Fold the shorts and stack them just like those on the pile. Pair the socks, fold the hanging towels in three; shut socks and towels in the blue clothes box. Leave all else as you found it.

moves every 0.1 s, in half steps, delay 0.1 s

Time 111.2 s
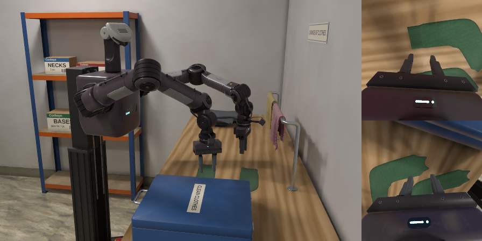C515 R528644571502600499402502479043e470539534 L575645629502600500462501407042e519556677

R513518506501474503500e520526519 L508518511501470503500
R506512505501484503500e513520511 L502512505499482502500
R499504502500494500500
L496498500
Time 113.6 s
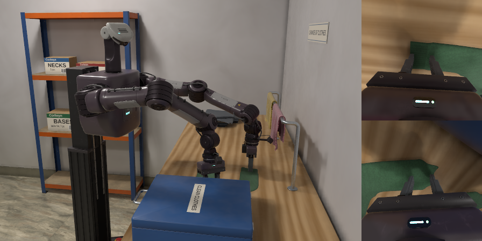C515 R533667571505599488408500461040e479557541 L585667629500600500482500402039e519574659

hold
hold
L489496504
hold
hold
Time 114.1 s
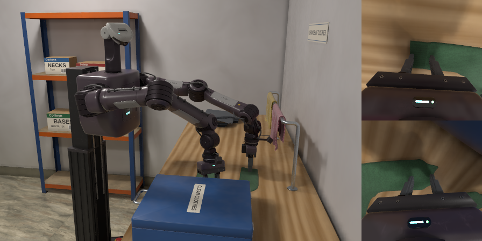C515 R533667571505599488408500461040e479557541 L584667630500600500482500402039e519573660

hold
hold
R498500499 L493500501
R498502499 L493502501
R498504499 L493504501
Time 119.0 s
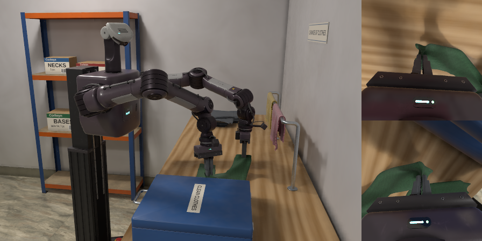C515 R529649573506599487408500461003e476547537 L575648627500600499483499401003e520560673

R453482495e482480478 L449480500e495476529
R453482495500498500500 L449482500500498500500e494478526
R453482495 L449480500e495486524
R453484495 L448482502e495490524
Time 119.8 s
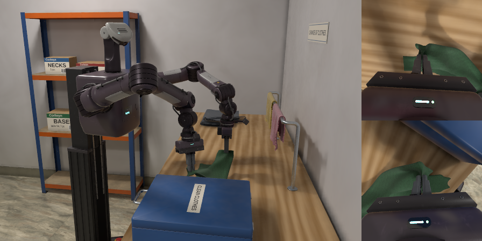C515 R510644572507599487409501458003e468540527 L553644628500600499486499401003e517553689

R464518505 L459518511
R473524509 L472522511
R479526512 L479524512
R480526513 L479524512
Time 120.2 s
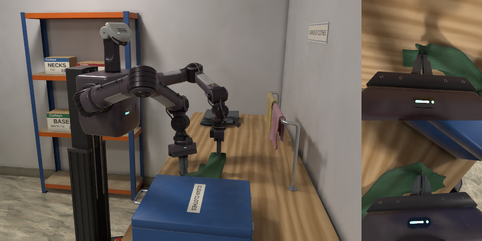C515 R503649573507599487410501457003e467542526 L545648630500600499487499401003e516556694

R479524512 L479524512
R479524512 L479524512e499508506
R479524512 L479524512e499504502
R479524512 L480522510e499508506
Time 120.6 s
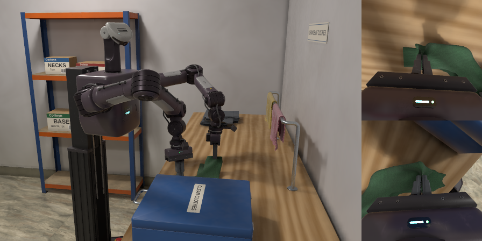C515 R499654576507599487410501457003e470546527 L541654633500600499487499401003e516558697

R481524511 L481522511
R481524511 L481522511
R480524508 L481524511
R482524509 L480524508e499522506
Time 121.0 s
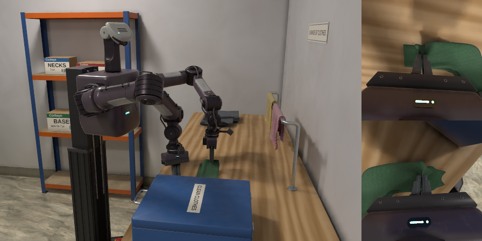C515 R495660578507599487410500457003e472549529 L537660635500600499487499401003e515560699

R481524511e510514512 L480524508
R481522511e511512514 L481522511
R486518506 L487516509
R489514504 L488514506
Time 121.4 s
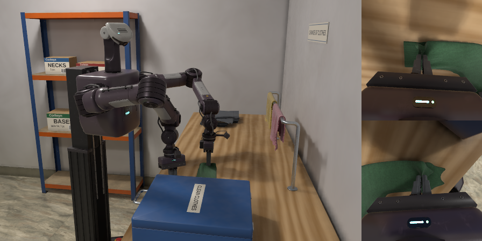C515 R491665581507599487410501457003e474553531 L534665638500600499487499401003e514563702

R491512505 L492510503
R494510504 L494510504
R496506503 L495506502
hold
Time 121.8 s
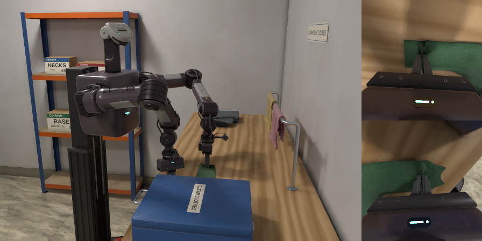C515 R490668581507599487410501457003e475555532 L532668639500600499487499401003e514565703

hold
R496498498
hold
hold
hold
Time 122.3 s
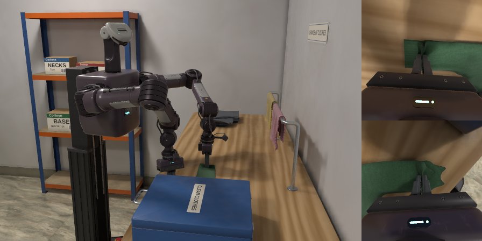C515 R490668581507599487410501457003e475555532 L532668639500600499487499401003e514565703

R499500497 L501500498
L502500496
hold
L498498499
hold
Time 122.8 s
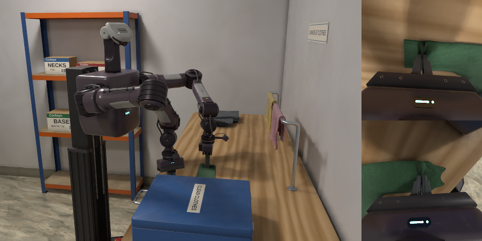C515 R490668581507599487410501457003e475555532 L533668638500600499487499401003e514565702

R496498498500500500510 L497498501500500500510
R495496497500500500505 L498498504502500501505
R495496497500500500510 L500496504503498499510
R492496498 L499496506
R492496498500500500515 L499496506500500500508
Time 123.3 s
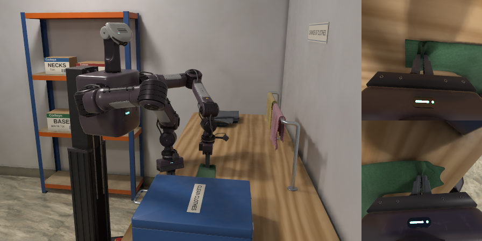C515 R490668581506599487410500457005e475555532 L533668639500600500487500401012e514565702

R493496497 L499496506500500500500
R493496497500500500506 L499496506501500498507
R491496496 L498496508
R491498496502500501507 L498498508500500500506
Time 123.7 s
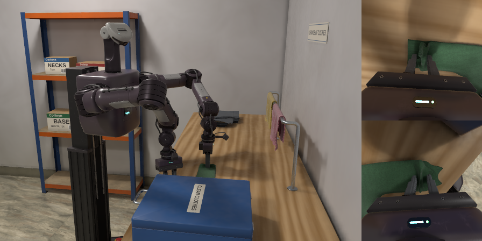C515 R488667581506599487410500457026e474554531 L533667640500600500487500401026e514565703

R491498496 L499498506
R491498496500500500507 L499498506500500500507
R491498496 L499498506
R489498495 L500498509
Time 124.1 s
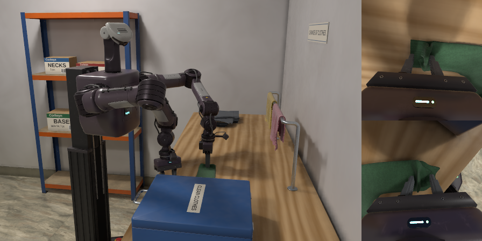C515 R487667580506599488410500457040e474554530 L533667642500600500488500401039e513565705

R484498492 L501496516
R478500490 L501496521
R477500489 L502498523
R474498490 L502498523500502500500
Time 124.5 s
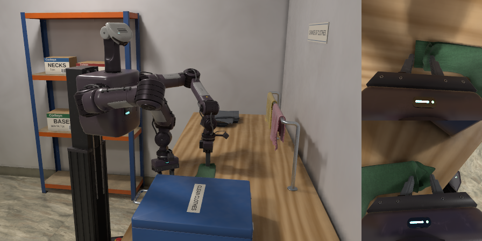C515 R484667578506599488410500457040e473554528 L534667645500600500488500401039e512565708

R475498488 L502498523
R475498488 L502498523
R477498489 L502498523
R480494490 L501494521500502500500
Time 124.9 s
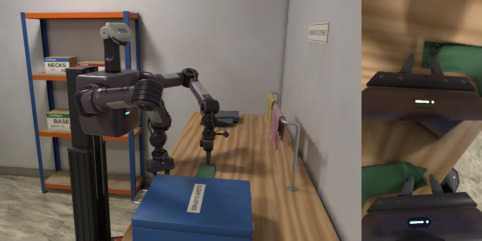C515 R479666576506599488410500457040e471554525 L535667651500600500487500401039e509565712

R493478497500502500500e494480499 L499486506
R507462503500504500504 L497476492501502498504
R511456505 L495472487
R511456505500504500506 L495472487500502500506
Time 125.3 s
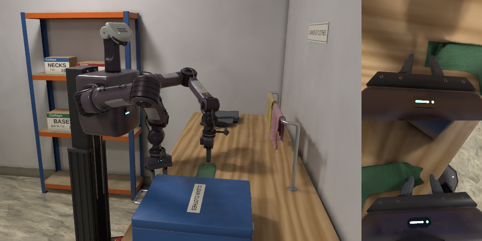C515 R478662575506599488409500458040e469550524 L535664653500600500485500401039e508564714

R510454507500504500500 L495472487
R510454507500504500504 L495472487
R511456505 L495472487502502501500
R511456505500504500500 L495474487500502500504e506484483
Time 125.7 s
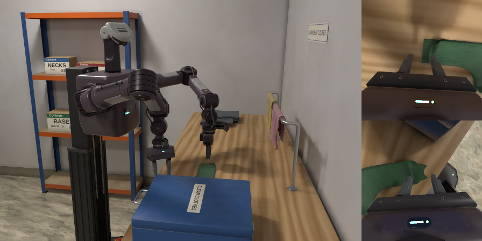C515 R480652577506599487408500460048e467544524 L535658650500600500484500401045e508562713

R511456505e488474506 L495474487500502500500
R509462504500502500500 L496476489
R505478503500502500500 L496486494
R500494500500502500503
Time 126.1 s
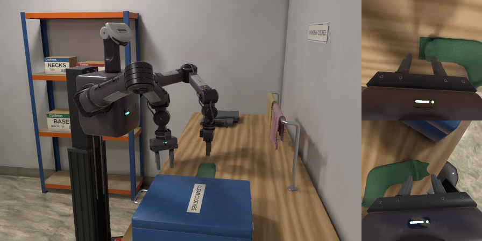C515 R483643578505599487407500462048e464539524 L534653647500600500483500401049e509558711

hold
R498500499 L498498499
hold
R497500501500500500503
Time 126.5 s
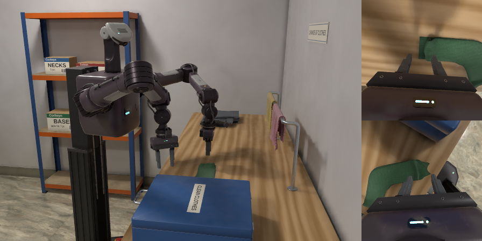C515 R484642578505599487407500463048e464538524 L534652647500600500483500401049e509558711

L498498499
hold
R496498498
hold
hold
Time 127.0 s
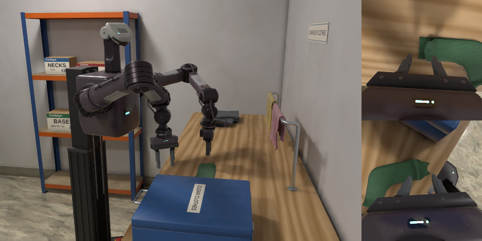C515 R483642578505599487407500463051e464538525 L534652647500600500483500401049e509558711

R523508513502490501500 L497490507500508500500
R548516525504482502503 L498482517500514500500
R554518531505478504500 L500480522501514498500
R553518532505478504505 L498480521501516498503
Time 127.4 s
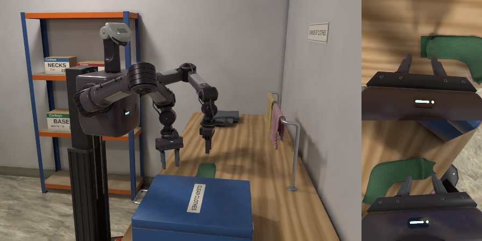C515 R490645582505599489411499455051e467540527 L534650650500600500476500403049e508558713

R553518532505478503500 L497478521500516500500
R552518530505478503503 L497478521500516500500e487482514
R552518530505480503500 L497480521500514500500e487476509
R552518530505480503500 L498480519500514500504e488488510
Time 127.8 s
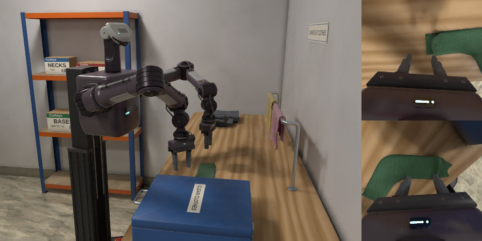C515 R503649589502600493420498441057e472543534 L534646655500600500465500406053e504555717

R552516530506478501500 L498478519500516500500
R552516530506478501504 L497478521500516500500
R552518530505480503500e520512545 L497480521500514500500
R550518529505480503500 L498480519502514501500
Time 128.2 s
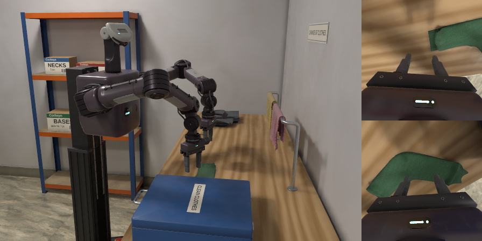C515 R515653596501600498430499428061e477547541 L534642659500600500454500411053e501554721

R532524520504486502500 L498478521503516499500e489488508
R514530509502492501500 L498476521501516498500e486486511
R505532503501496498500 L497474521500514500500e485490513
R504532502499496497500 L497476521500514500500e486494511
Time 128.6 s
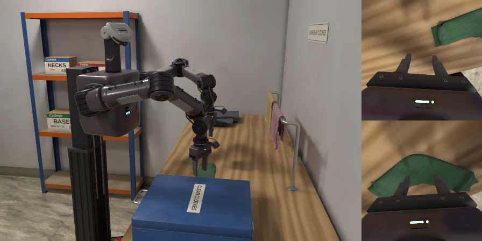C515 R521659600499600500437499422061e481551549 L535637664501600500444500417053e497552724

R505534503501496498500 L498476521500516500500
R507530503500496500500 L498478521500514500500
R504518502 L498486513500508500500
hold
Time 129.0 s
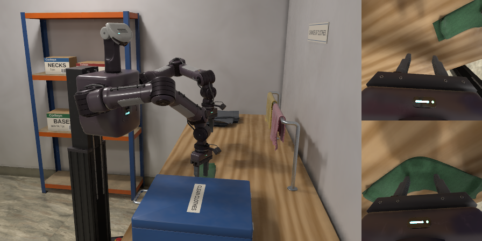C515 R523666601499600500440499420061e482555552 L535632669500600500436500423053e493552728

R497498496501500498500
hold
hold
hold
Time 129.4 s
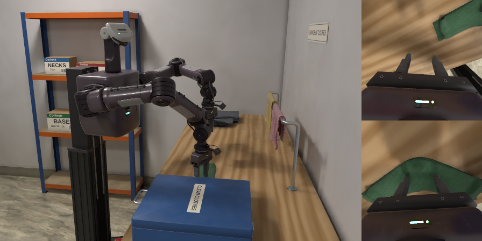C515 R523666600500600500440500420061e482556552 L535632669500600500435500424053e493552728

R497502501
R498506499
R496508498
R496506498
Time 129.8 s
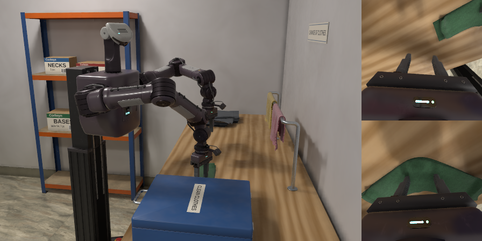C515 R523667601500600500440500420061e482556552 L535632669500600500435500424053e493552728

R498504499
R498504499
R496506498
R498506499
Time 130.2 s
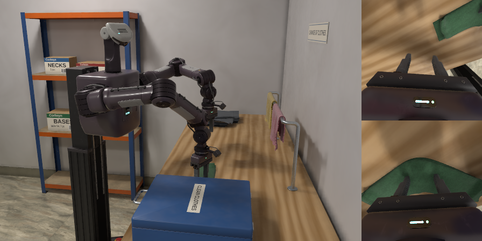C515 R523669601500600500440500420061e483557553 L535632669500600500435500424053e493552728

R498504499
hold
L498498499
R498504499500500500494
hold
R496504498
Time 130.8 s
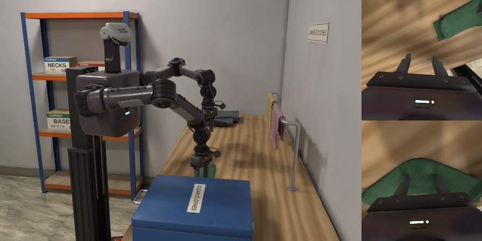C515 R523669601500600500440500420061e483558553 L535632669500600500435500424053e493552728

hold
R496504498500500500494
hold
R496504498500500500494
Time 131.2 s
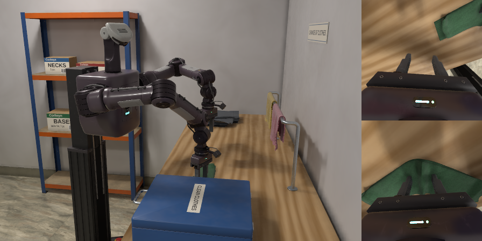C515 R523669601500600500440500420050e483558553 L535632669500600500435500424053e493552728

hold
R496504498500500500495
hold
R496506498500500500497
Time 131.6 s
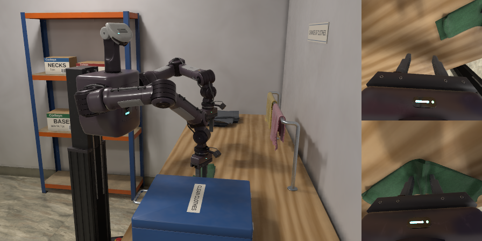C515 R523669601500600500440500420039e483558553 L535632669500600500435500424053e493552728

hold
R496504498500500500496
hold
R496504498500500500494
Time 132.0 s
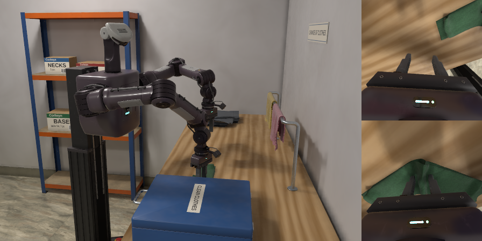C515 R523669601500600500440500420033e483558553 L534632669500600500435500424053e493552728

hold
R496506498500500500494
hold
R496504498500500500494
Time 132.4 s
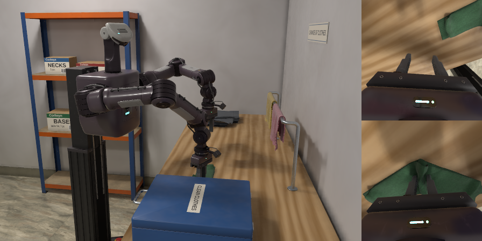C515 R523669601500600500440500420022e483558553 L535632669500600500435500424053e493552728

hold
R496504498499500502491
R496504498499500502491
hold
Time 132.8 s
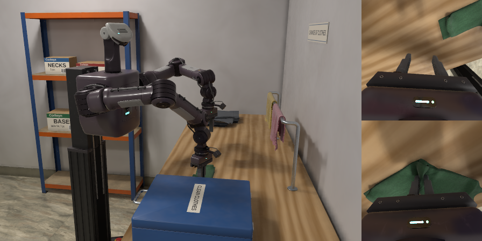C515 R523669601500600500440500420008e483558553 L535632669500600500435500424053e493552728

hold
hold
hold
R496506498
hold
R496504498
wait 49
R496494498
R494488499
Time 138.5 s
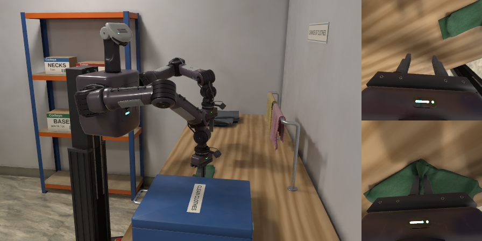C515 R523669601500600500440500420008e483558553 L535632669500600500435500424053e493552728

R496484500501500498500
R495476497
R488462492499500502500
R483448489496500503500
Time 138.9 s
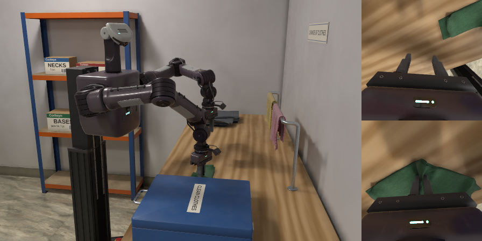C515 R523666600500600500440500420008e482556551 L535632669500600500435500424053e493552728

R478442490496500503500
R477442487496500505500
R477442487496500505500
R479442488496500505500
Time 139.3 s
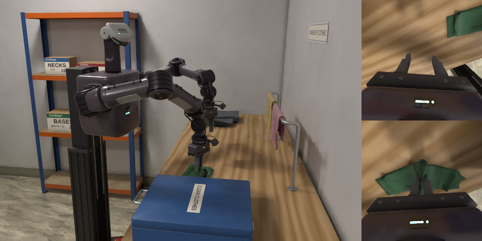C515 R519654598498600497440496420008e480548548 L535632669500600500435500424053e493552728

R478444490494500504500
R475444488494500504500e485462499
R468452480e481464489
R461460475496500503500
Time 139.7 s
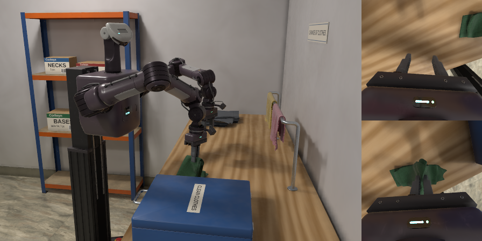C515 R515642596495600493440492420008e476540547 L535632669500600500435500424053e493552728

R457464470496500505500
R455464469496500505500
R456464472496500505500
R458464473496500505500e471466486
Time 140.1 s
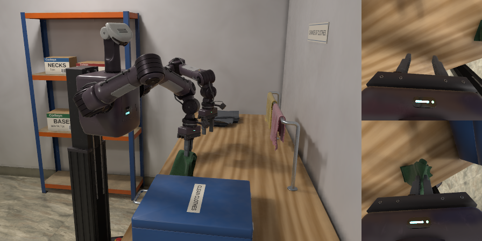C515 R506633590493599490440488421008e471534541 L535632669500600500435500424053e493552728

R456464472496500505500e466456492
R456464472496500503500e467464486
R456462472496500503500e468468484
R457464470496500505500e461460494
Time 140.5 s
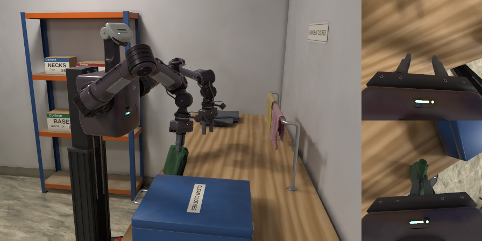C515 R497625584491599487441484421008e463525537 L535632669500600500435500424053e493552728

R456464472496500505500e461464494
R459466474496500505500e466476488
R473478482496500503500
hold
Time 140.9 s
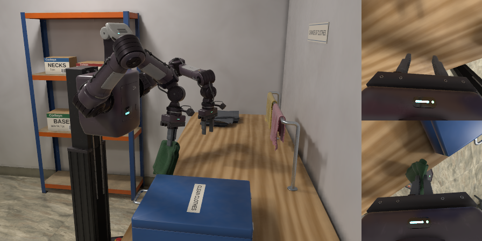C515 R488618578488598484441480422008e454518534 L535632669500600500435500424053e493552728

hold
hold
hold
hold
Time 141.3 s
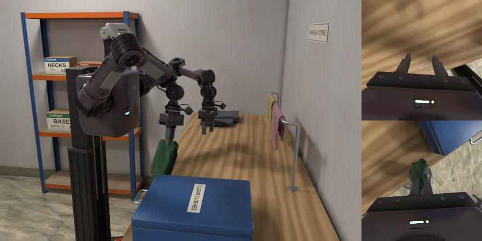C515 R487617577487598483441479422008e454518534 L535632669500600500435500424053e493552728

hold
hold
hold
hold
